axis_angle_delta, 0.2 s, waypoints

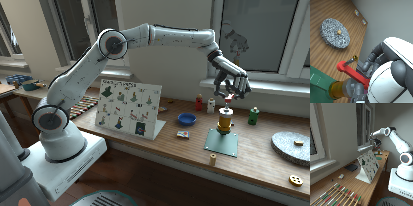R 490 -606 1043, -30 -2 -95, -10 -99 5, 18, tips 24 38 155, 24 94 156, 9 61 105, -14 57 94, -30 55 85. Base. Camera -248 -620 1397, 78 42 -46, 44 -89 -7

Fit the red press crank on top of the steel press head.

position: -1.4 0.1 0.1; gripper: 1.9; thumb: 0.0 0.0 0.0; index: 0.0 0.0 0.0; middle: 0.0 0.0 0.0; ring: 0.0 0.0 0.0; little: 0.0 0.0 0.0
base: 0.0 0.0 0.0
